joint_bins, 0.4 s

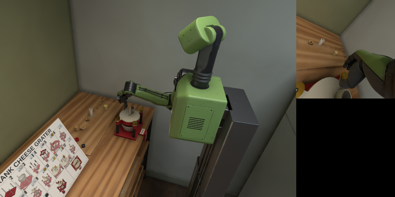R joints 1 37 118 -101 51, 427 -411 1030, -11 -16 -98, 65 -76 5, 41, tips 15 19 125, 24 75 126, 6 75 126, -10 40 66. Torso joints 853. Base. Camera 173 700 1849, 7 -83 -56, -99 -14 9

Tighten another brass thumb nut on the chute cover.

127 132 115 134 118 109 128 128 128 128 128 128 128 128 128 128 128 128 128 128 128 128
